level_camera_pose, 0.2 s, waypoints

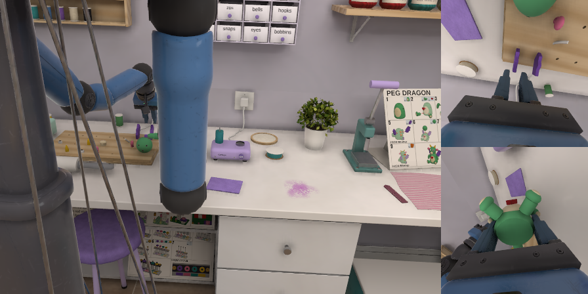R -149 506 1161, -13 54 83, -1 84 -55, 72. L -257 520 1370, 2 90 43, -100 0 4, 23. Base. Camera 626, 1 42 91, 100 -4 0
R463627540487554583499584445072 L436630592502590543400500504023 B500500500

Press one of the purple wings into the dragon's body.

R463626540487554583499584445062 L436631592
